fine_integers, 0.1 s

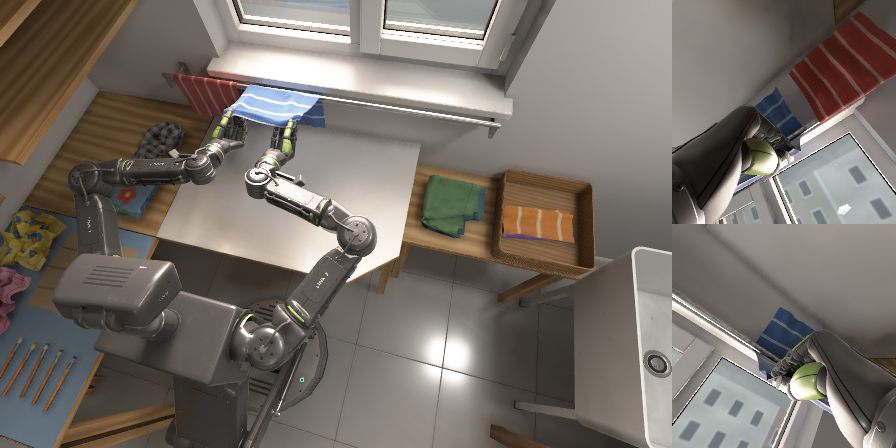R 626 -85 1119, 94 1 33, 33 1 -94, 0, tips 15 40 125, 23 50 125, 4 49 126, -12 47 122, -28 49 109. L 631 112 1116, 95 0 32, -32 0 95, 0, tips 14 -42 125, 21 -50 126, 4 -50 126, -12 -47 122, -28 -50 109. Base. Camera 56 -425 1887, 36 16 -92, 26 -96 -7
62640,-8505,111884,-9528,9546,-13359,0,1543,4036,12475,2342,4965,12549,423,4858,12619,-1248,4672,12194,-2754,4898,10909,63056,11192,111605,9599,9645,13446,0,1381,-4169,12474,2122,-5022,12562,376,-4992,12584,-1246,-4708,12200,-2803,-4953,10874,0,0,0

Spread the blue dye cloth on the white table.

61643,-8781,114634,-9601,9703,-13320,0,1798,6342,11432,1972,3654,11965,484,4050,12204,-1247,4661,12192,-2747,4894,10909,62119,10819,114422,9728,9688,13454,0,1713,-6528,11479,1955,-3643,11989,454,-4276,12237,-1246,-4702,12201,-2798,-4939,10869,0,12,0
